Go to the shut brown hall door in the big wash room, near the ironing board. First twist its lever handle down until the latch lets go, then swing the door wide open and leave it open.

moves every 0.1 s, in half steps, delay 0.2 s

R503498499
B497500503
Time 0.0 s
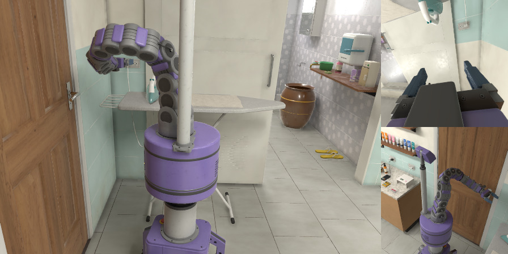C521 R409562671523506597403500523094e413530560

B487502510
B475503520
B463505529
B453506537
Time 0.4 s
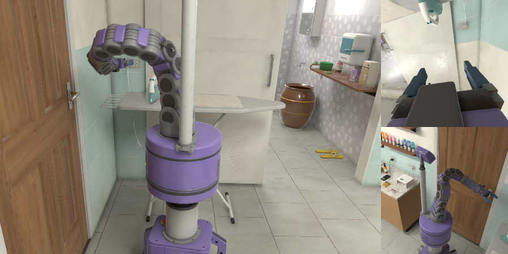C521 R411562667520506598402500520094e418530556

B445506544
B440506548
B436506551
B436505551
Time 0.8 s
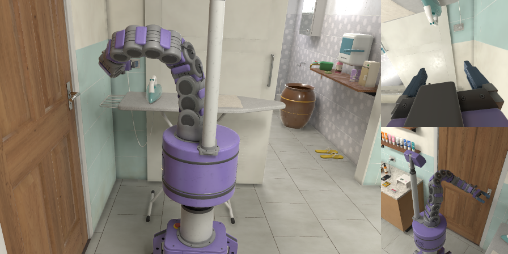C521 R421562649507506600400500507094e441530541

R502498504 B439505549
B443505545
B452505538
B462505531
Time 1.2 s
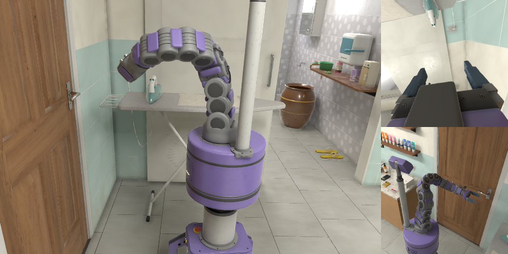C521 R435562631492506600400500492094e471530527

B472504523
B485502512
hold
hold
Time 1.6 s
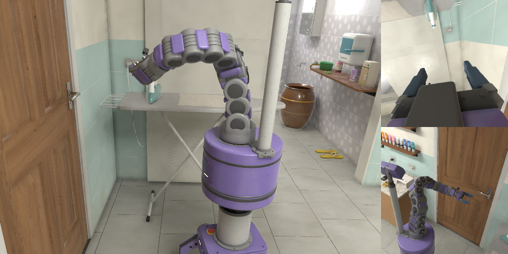C521 R443562623485506599401500485094e486530522

hold
hold
hold
hold
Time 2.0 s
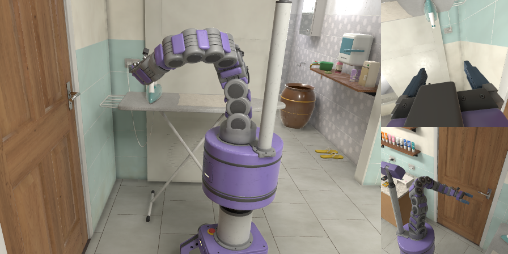C521 R442562623485506599401500485094e486530522

R482502496496500502460
R460504489491500506460
R440508487488498509460
R428512484485498512460
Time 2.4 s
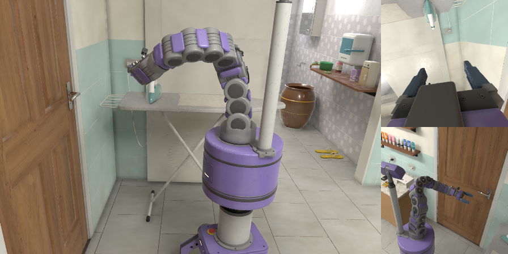C521 R437563622485509598401497485086e483528524

R412514479481498516500
R401518477478496517500
R398520480475496518500
R396522479474494519500
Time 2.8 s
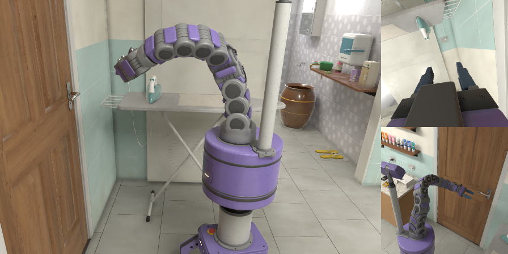C521 R418567618482521596402485486050e474524531

R395526480471492520500
R398526482470492519500
R403532486468492518500
R410534487468490518500
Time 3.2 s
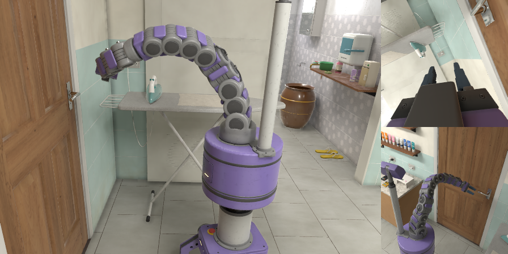C521 R395572613475538589406468488046e462524541

R417536489466488517500
R423534493467488515500
R429540497467488512500
R436540501465488511500
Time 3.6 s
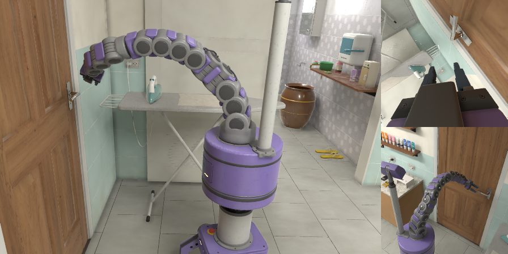C521 R377581612465555576411455492046e454527552

R449542504467488508500
R455540505468488506500
R466534505472488504500
R477528507476490504500
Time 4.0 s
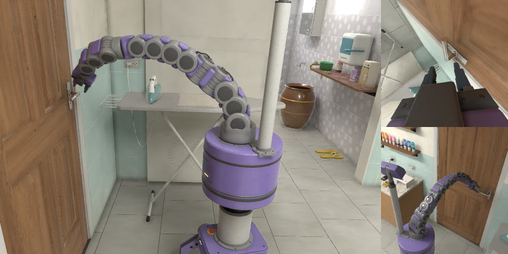C521 R364590613457570557414449497046e448531564

R484524504484492504500
R491516504490494501500
R496504500495496501500
R499496497497500501500
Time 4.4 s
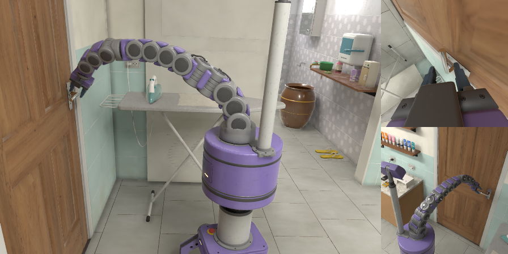C521 R360596615453576545415447499046e446535571

hold
hold
hold
R503496499
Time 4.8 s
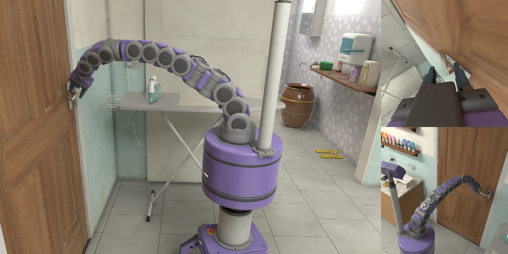C521 R359596615453576544415447500046e446535572

R504496498
R507494497
hold
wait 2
R493510503
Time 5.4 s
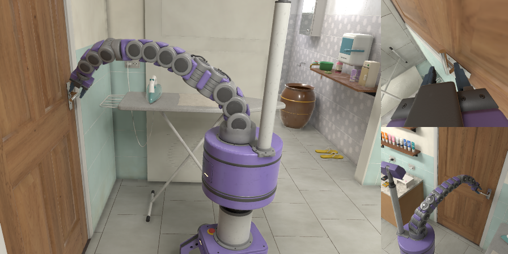C521 R360596614453576544415447500046e446535571

R486522508
R480532514500498500500
R481534516
R483532516
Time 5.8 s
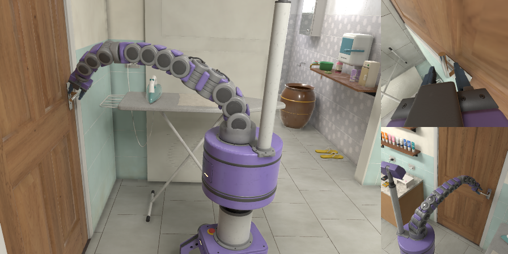C521 R357600616452577543415447500046e443540573

R484522511
R490518508
R493514507
hold
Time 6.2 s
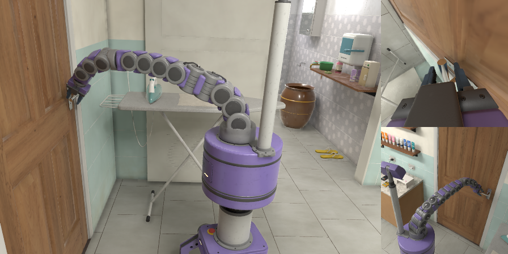C521 R353607619453577543415448499046e439549575

R500496500
R501494498502500501460
R503496499500500500460
R504496498500500500460
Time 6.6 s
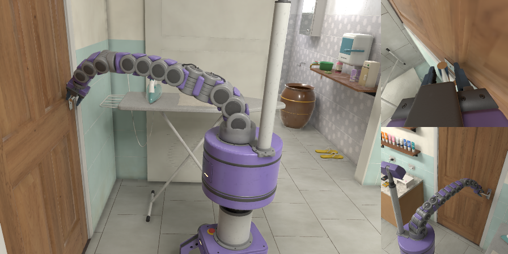C521 R352608620452576543415447499041e439550575

hold
hold
hold
R501498498
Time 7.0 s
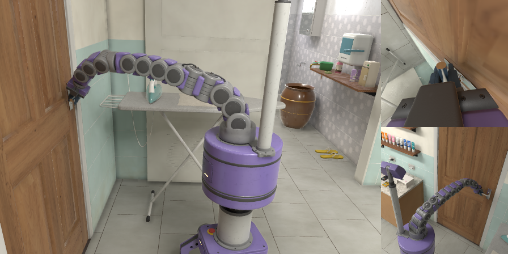C521 R352608620452577543415447500021e439550575

R502504501507498500500
R501510503516496500500
R502516504522492499500
R504522505524490498500
R505526508529490499500
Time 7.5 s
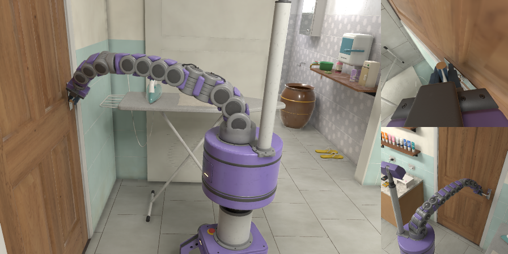C521 R352609621452573549415447496021e438551573

R503524511530490497500
R503526514531488495500
R503524514531488495500
R504524516529490494500
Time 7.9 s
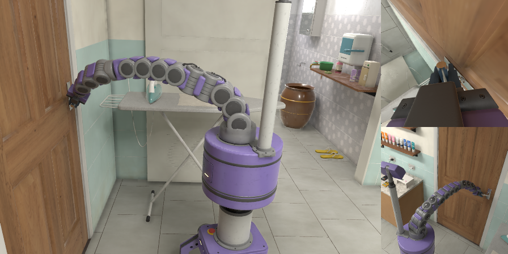C521 R352613623450562561415451481021e437556569

R504524516526492492500
R505520515520492494500
R504518512518494494500
R504514509
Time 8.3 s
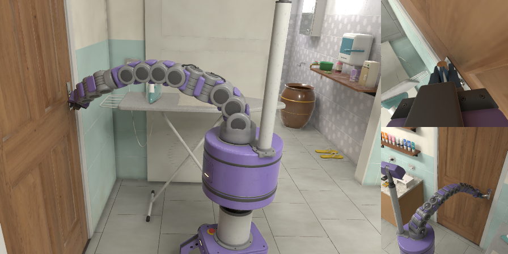C521 R351617626448550570415458467021e437561568

R503512507505496496500
hold
hold
R520508503499500497500
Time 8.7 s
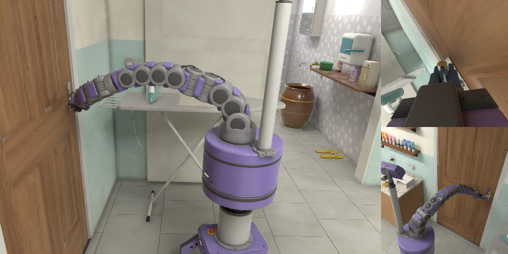C521 R352618627448546572415461464021e436563568

R537508501499502497500
R558508498500506496500
R569508495498510496500
R578504487489512498500
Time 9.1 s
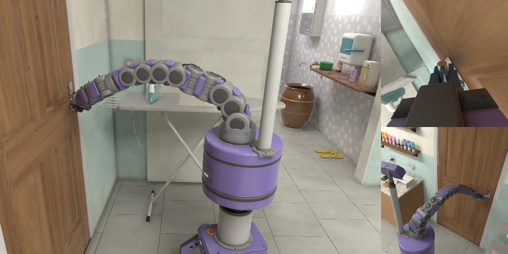C521 R356618627449546573415460466021e439558567

R585500479479514499500
R578496475473512498500
R566494472469512500500
R556492473468510502500
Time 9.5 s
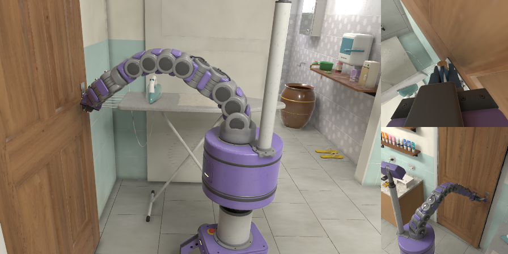C521 R373617623456554572412457479021e447545564

R554490472468510502500
R553488471467510504500
R550484472467508504500
R553484471467508504500
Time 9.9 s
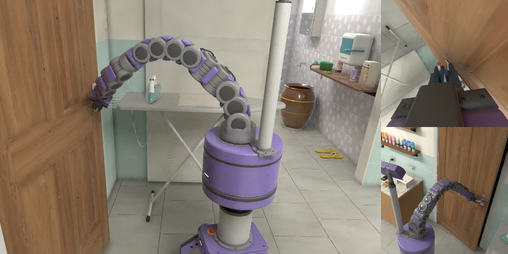C521 R386614617460570559413451498021e457531568

R556482469468510506500
R562482468468510506500
R571484464472512504500
R584486458479514504500
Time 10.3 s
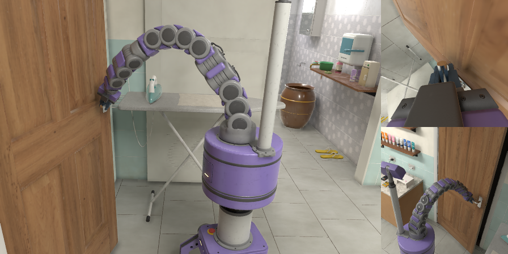C521 R397610611460581543416449517021e470521575

R592490453487516502500
R597492449494516499500e553466462
R596492446499514497500
R590492445499514497500
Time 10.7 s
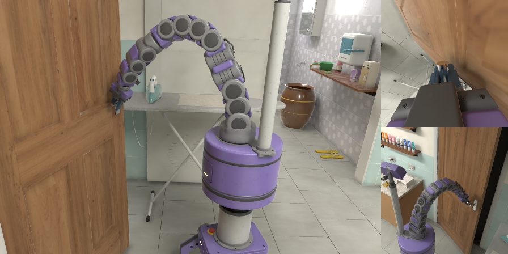C521 R415609602462585536421450535021e483512571

R585492444499516497500
R572492450500512496500
R559492457500510496500
R544492463500508496500
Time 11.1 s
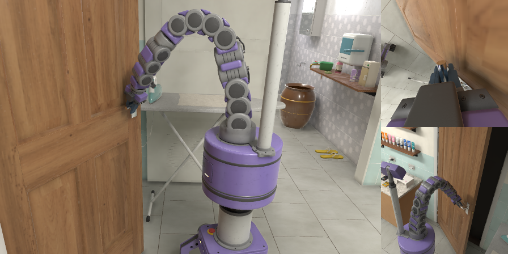C521 R434609591467586539426451545021e492508556

R531492472500506496500
R517492484
hold
hold
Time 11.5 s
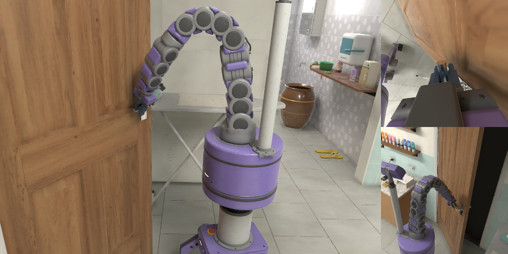C521 R443609585471586541429452551021e496507551

hold
R499492497
R498492496 B499501500
R494492499 B497502501
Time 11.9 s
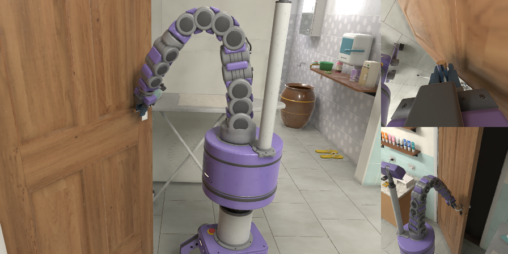C521 R443609585471587541429452551021e496507552

R494492499 B496503501
R491492499 B495503501
R490492501 B494504501
R486492503 B493504501
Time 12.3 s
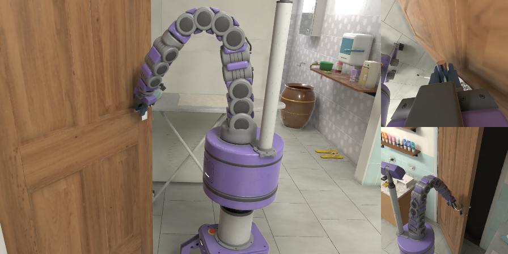C521 R443609585471587541428452551021e496507552

R484492504503498499500 B492505501
R482492506 B491506502
R482492506 B491506502
R482492506 B490506502
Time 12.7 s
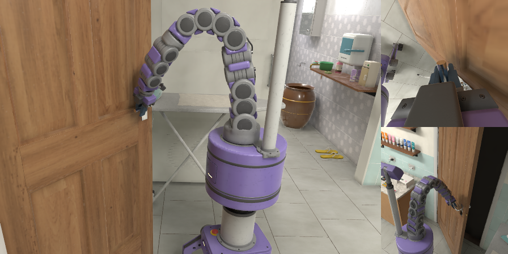C521 R443609585472587541428452551021e497508552

R479492508 B489507502
R478492510 B488508502
R475492510502498501500 B488508502
R475492510 B488508503
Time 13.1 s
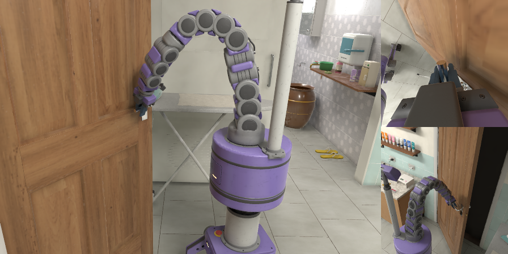C521 R443609585472587541428453551021e499509553

R474492512 B487508503
R473492509 B486508503
R472492511 B486509502
R473492514 B486509502
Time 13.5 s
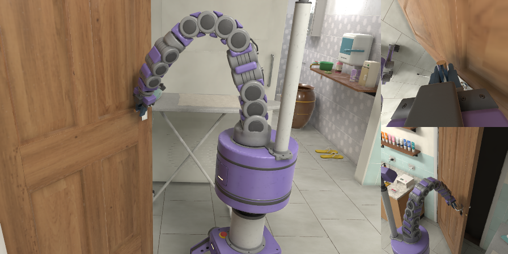C521 R443609585472587542428453551021e500510553

R473492514502498501500 B486509503
R476494513 B486509503
R473494514 B486509503
R473494514 B486509503
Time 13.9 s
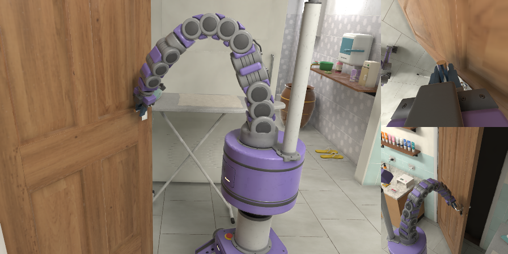C521 R443609585472587542428452551021e503512554

R473494514500496500500 B486509503
R476494513500498500500 B486509502
R476494513 B487508502
R477494514 B487508502
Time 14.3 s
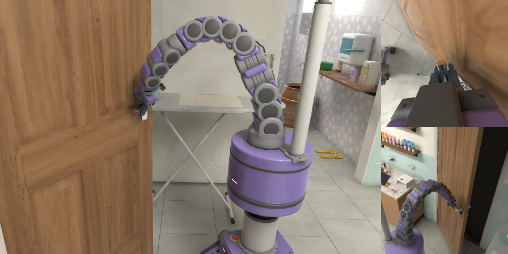C521 R443609585472587541428453551021e505515554

R477494514 B488508502
R480494514 B488507502
R480494514502498501500 B489507502
R483494513 B490507502
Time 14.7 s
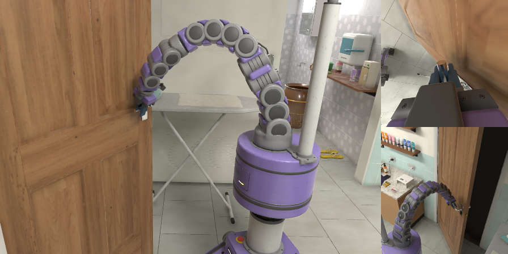C521 R443609585473587541428453551021e507517554

R485494512 B491506502
R487494511 B491505502
R489494510 B492505502
R490494508 B493505501
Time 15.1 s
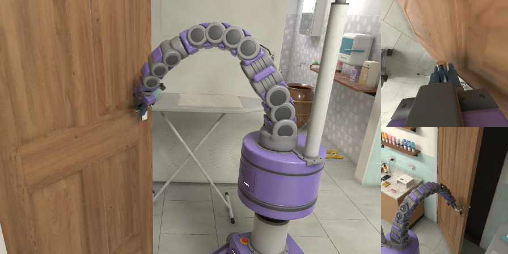C521 R443609585473587541428453551021e509519553

R493494507 B494504501
R496494507 B495503501
R499494506 B496502501
R500494504
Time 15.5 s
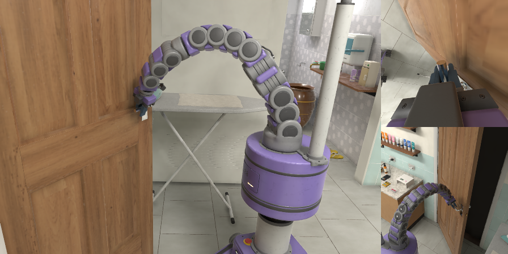C521 R443609585472587541428453551021e510521552

B499501500
hold
hold
R505496499500500500500
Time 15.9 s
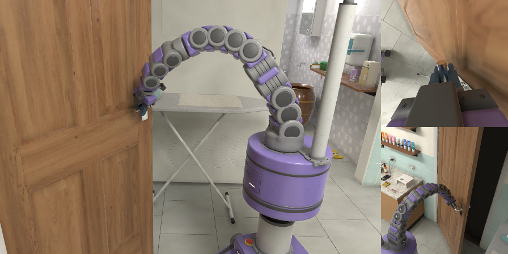C521 R443609585472587541428453551021e510521552

R515496491500502500500
R530496478500504500500
R545496464500508500500
R556496454501512498500
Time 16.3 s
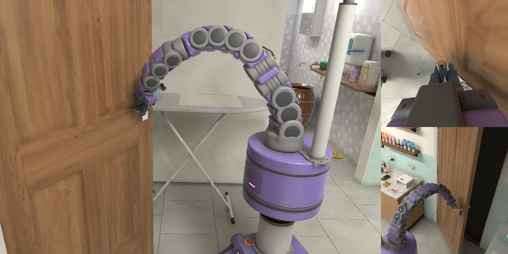C521 R445609584473587542429452552021e512520550

R566496442501514498500
R572496432499516497500
R576496422499518497500
R575496419499518497500
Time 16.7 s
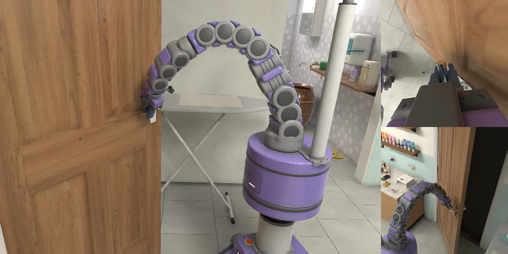C521 R457609573476586544435452559021e518515539

R573496415500518496500
R569496413500518496500
R564496410499518497500
R561494408501516498500
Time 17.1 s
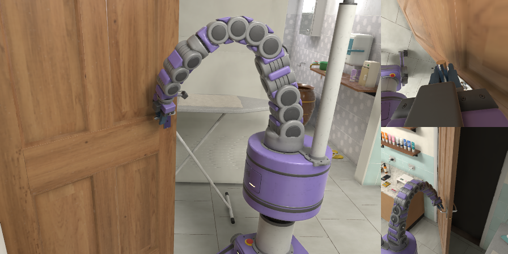C521 R473609556483587547444452568021e526511523

R557494406501516498500
R554494404499516497500
R552496400498516499500
R545496399496514502500
